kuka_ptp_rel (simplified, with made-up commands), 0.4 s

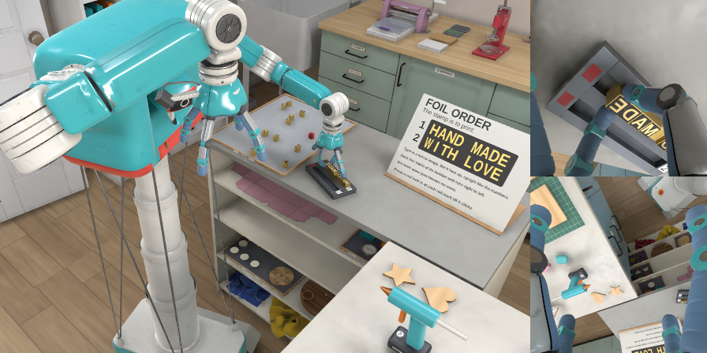R joints 98 78 -62 108 -63 107 147, 380 -300 524, 0 0 -100, 0 100 0, 126, tips 0 -73 123, 72 0 123, 0 72 123, -72 0 123. L joints 20 45 -31 86 -130 83 72, 415 388 37, 0 -1 -100, 67 74 -1, 15, tips 0 14 123, 89 0 114, 0 -14 123, -93 0 112. Torso joints 649. Base. Camera 699 -923 990, -29 74 -61, 93 36 1

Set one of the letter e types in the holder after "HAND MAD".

L: PTP_REL {A1 -0.06, A2 0.04, A3 0.02, A4 0.00, A5 0.02, A6 -0.05, A7 -0.05}
L: GRIP(16.9)
L: SET_thumb({thumb_x 0.0, thumb_y 4.5, thumb_z 1.7})
L: SET_middle({middle_x 0.0, middle_y -6.0, middle_z 2.3})
